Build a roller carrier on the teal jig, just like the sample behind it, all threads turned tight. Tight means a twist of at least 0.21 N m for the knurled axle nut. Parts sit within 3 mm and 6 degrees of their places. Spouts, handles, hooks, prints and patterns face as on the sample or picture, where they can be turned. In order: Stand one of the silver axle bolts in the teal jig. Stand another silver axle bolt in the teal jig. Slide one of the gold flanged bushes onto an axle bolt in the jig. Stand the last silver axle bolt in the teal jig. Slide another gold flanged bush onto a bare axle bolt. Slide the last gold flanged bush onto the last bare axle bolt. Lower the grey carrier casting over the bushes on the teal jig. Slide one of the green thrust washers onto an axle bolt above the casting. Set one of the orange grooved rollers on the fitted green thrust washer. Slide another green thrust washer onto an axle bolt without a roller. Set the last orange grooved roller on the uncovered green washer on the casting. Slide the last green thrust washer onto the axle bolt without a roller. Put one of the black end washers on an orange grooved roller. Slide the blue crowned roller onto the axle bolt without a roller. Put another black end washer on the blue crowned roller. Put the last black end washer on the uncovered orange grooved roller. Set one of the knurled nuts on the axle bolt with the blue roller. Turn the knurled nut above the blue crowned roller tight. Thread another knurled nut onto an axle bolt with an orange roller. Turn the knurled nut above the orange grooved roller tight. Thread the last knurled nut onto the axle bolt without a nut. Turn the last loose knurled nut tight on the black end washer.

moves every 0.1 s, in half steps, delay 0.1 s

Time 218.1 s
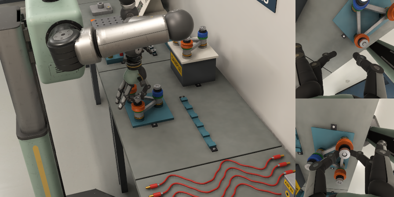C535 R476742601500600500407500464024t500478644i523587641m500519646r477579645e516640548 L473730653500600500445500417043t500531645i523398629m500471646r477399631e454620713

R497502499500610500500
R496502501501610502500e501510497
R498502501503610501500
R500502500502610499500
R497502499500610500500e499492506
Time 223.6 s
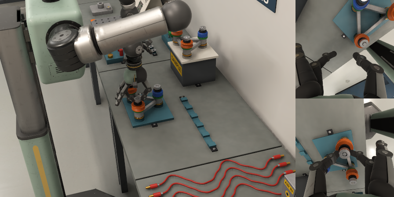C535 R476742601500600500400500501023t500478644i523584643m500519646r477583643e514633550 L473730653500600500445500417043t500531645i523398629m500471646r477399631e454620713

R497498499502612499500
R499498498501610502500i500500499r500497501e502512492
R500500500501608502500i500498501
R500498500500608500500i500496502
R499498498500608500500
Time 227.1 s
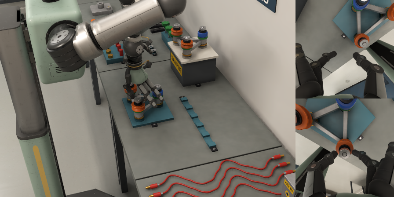C535 R477742601500600500588500452037t500472645i523603629m500526646r477600632e511622555 L473730653500600500445500417043t500531645i523398629m500471646r477399631e454620713

R497498499501398497500t500501500m500499500r500503498
R497498499500398500500t500504500m500495500
R500498500500404500500
R500500500500440500500t500504500m500495500
R499500498500478500500t500504500m500495500
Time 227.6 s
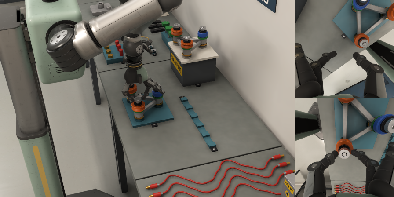C535 R477742602500600500590500543031t500474645i523603629m500523646r477602630e508618557 L473730653500600500445500417043t500531645i523398629m500471646r477399631e454620713

Rt500499500m500495500
Rm500495500
R498500497500510500500t500503499m500496498
R498500497500548500500t500511497i500495504m500489495r500496504e504502495
R498498497500586500500t500516495i500494505m500481492r500494505
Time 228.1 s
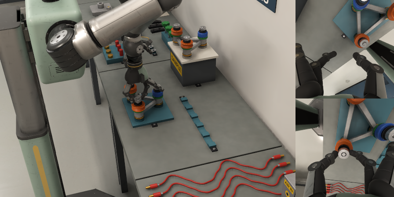C535 R477742602500600500587500550027t500474645i523603629m500518647r477602629e508618557 L473730653500600500445500417043t500531645i523398629m500471646r477399631e454620713

R498498497502606499500t500516495i500494505m500480492r500494505
R498498497502610499500i500494505m500479491r500494505
R498498497501610502500i500494505r500494505e508514487
R498498497501610502500i500493505r500493505
R496498498500610500500i500493504
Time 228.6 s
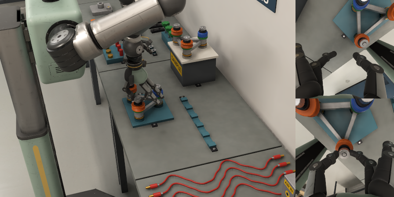C535 R477742601500600500591500459023t500477644i523594636m500518646r477595636e510622555 L473730653500600500445500417043t500531645i523398629m500471646r477399631e454620713

R495498496500612500500i500493504e506516491
R496498498503610501500i500493504r500496503
R496498498503610501500i500493504r500495503
R496498498500610500500i500493503r500496502e507514493
R497498499500610500500i500495502r500499500
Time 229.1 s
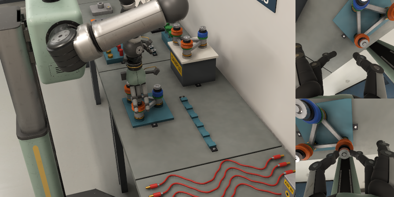C535 R477742601500600501511501401023t500477644i523584642m500518646r477587641e512627552 L473730653500600500445500417043t500531645i523398629m500471646r477399631e454620713

R496498501500610500500i500496502r500499501e505514497
R497498499501610502500r500496502
R497498499503610501500r500497501e503514493
R497498499502610499500r500501499
R497498499500610500500r500499500
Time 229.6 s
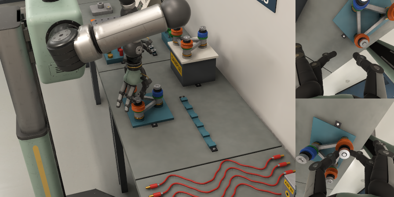C535 R476742601500600500420500439023t500477644i523578645m500518646r477582644e514631551 L473730653500600500445500417043t500531645i523398629m500471646r477399631e454620713

R498498501501610502500r500497501e503514493
R498498501501612502500
R498498501500610500500r500496502
R500498500500608500500
R500498500500610500500e505512492
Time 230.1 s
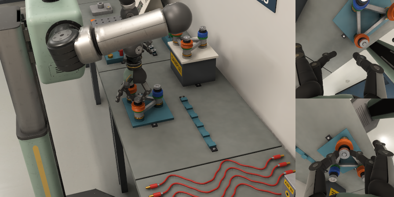C535 R476742601500600500407500538023t500477644i523578645m500518646r477580644e515635550 L473730653500600500445500417043t500531645i523398629m500471646r477399631e454620713

R500498500502610499500
R499498498502610499500e503514493
R499498498501610502500
R499498498501610502500t500511496m500484494e501510494
R499498498500610500500t500504499m500494498
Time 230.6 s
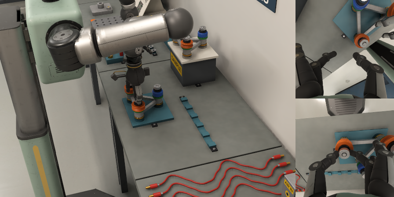C535 R476742602500600500485500599023t500477644i523578645m500518646r477578645e516639548 L473730653500600500445500417043t500531645i523398629m500471646r477399631e454620713

R499498498500596500500t500499500m500501500
R499498498500522500500
R499498498500442500500t500499500e498490501
R497498499500402500500t500499500m500501500
R497498499500398500500t500497500m500503500
